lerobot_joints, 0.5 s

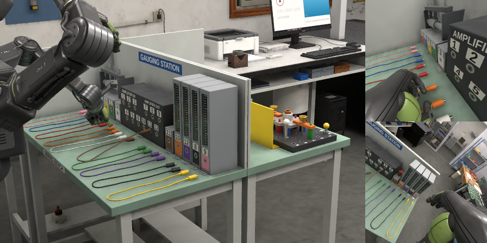R joints 142 50 -78 120 111 -105 75, 302 -167 440, 0 0 -100, 100 0 0, 96, tips 15 -12 123, 21 106 124, 4 106 125, -13 107 122, -28 104 102. L joints 96 44 -126 99 -133 81 -14, 554 344 34, 47 0 -88, -3 -100 -1, 6, tips 17 -31 106, 18 -62 108, 6 -43 74, -10 -40 66, -22 -39 59. Torso joints 380. Base. Camera -267 -1538 710, 50 81 -31, 85 -53 -3
{"right_j1.pos": 142.0, "right_j2.pos": 49.6, "right_j3.pos": -77.5, "right_j4.pos": 120.5, "right_j5.pos": 111.2, "right_j6.pos": -105.1, "right_j7.pos": 74.8, "right_grip.pos": 100, "right_thumb_x.pos": 15.0, "right_thumb_y.pos": -12.0, "right_thumb_z.pos": 123.1, "right_index_x.pos": 21.1, "right_index_y.pos": 105.6, "right_index_z.pos": 124.2, "right_middle_x.pos": 4.0, "right_middle_y.pos": 106.3, "right_middle_z.pos": 125.3, "right_ring_x.pos": -12.5, "right_ring_y.pos": 106.7, "right_ring_z.pos": 121.6, "right_little_x.pos": -28.1, "right_little_y.pos": 104.4, "right_little_z.pos": 102.2, "left_j1.pos": 96.3, "left_j2.pos": 44.1, "left_j3.pos": -125.5, "left_j4.pos": 98.6, "left_j5.pos": -133.1, "left_j6.pos": 80.8, "left_j7.pos": -13.6, "left_grip.pos": 6, "left_thumb_x.pos": 17.0, "left_thumb_y.pos": -31.5, "left_thumb_z.pos": 106.0, "left_index_x.pos": 18.3, "left_index_y.pos": -62.3, "left_index_z.pos": 107.7, "left_middle_x.pos": 6.5, "left_middle_y.pos": -43.1, "left_middle_z.pos": 73.8, "left_ring_x.pos": -10.2, "left_ring_y.pos": -40.3, "left_ring_z.pos": 65.7, "left_little_x.pos": -21.6, "left_little_y.pos": -38.8, "left_little_z.pos": 59.4, "t1.pos": 379.6, "forward.pos": 0.0, "left.pos": 0.0, "turn_left.pos": 0.0}

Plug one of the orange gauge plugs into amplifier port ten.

{"right_j1.pos": 142.1, "right_j2.pos": 49.4, "right_j3.pos": -77.6, "right_j4.pos": 120.2, "right_j5.pos": 111.1, "right_j6.pos": -105.2, "right_j7.pos": 74.7, "right_grip.pos": 100, "right_thumb_x.pos": 14.9, "right_thumb_y.pos": -12.0, "right_thumb_z.pos": 123.1, "right_index_x.pos": 21.1, "right_index_y.pos": 105.6, "right_index_z.pos": 124.3, "right_middle_x.pos": 3.9, "right_middle_y.pos": 106.3, "right_middle_z.pos": 125.3, "right_ring_x.pos": -12.6, "right_ring_y.pos": 106.7, "right_ring_z.pos": 121.6, "right_little_x.pos": -28.2, "right_little_y.pos": 104.3, "right_little_z.pos": 102.2, "left_j1.pos": 96.2, "left_j2.pos": 50.3, "left_j3.pos": -126.4, "left_j4.pos": 100.1, "left_j5.pos": -136.6, "left_j6.pos": 77.8, "left_j7.pos": -16.5, "left_grip.pos": 7, "left_thumb_x.pos": 16.6, "left_thumb_y.pos": -32.0, "left_thumb_z.pos": 106.0, "left_index_x.pos": 18.3, "left_index_y.pos": -61.9, "left_index_z.pos": 107.6, "left_middle_x.pos": 6.5, "left_middle_y.pos": -43.2, "left_middle_z.pos": 74.3, "left_ring_x.pos": -10.2, "left_ring_y.pos": -40.3, "left_ring_z.pos": 65.7, "left_little_x.pos": -21.0, "left_little_y.pos": -38.8, "left_little_z.pos": 59.4, "t1.pos": 378.7, "forward.pos": 0.1, "left.pos": 0.0, "turn_left.pos": 0.0}
